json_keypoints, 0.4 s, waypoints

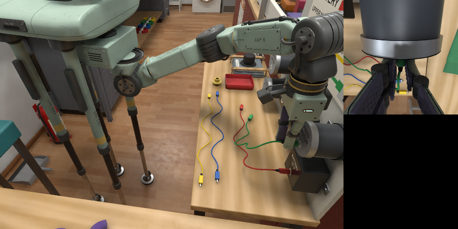R 780 -223 208, 7 2 -100, 20 -98 0, 12. Base. Camera 658 -647 598, -29 70 -65, 94 35 -4
{"arm": {"points": [771.4, -225.2, 327.7, 777.0, -207.5, 208.1, 783.2, -238.6, 208.0]}, "base": [0.0, 0.0, 0.000]}

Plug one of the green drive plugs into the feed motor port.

{"arm": {"points": [777.4, -224.0, 327.6, 786.3, -212.2, 208.1, 790.2, -231.9, 208.1]}, "base": [0.2, 0.0, 0.000]}
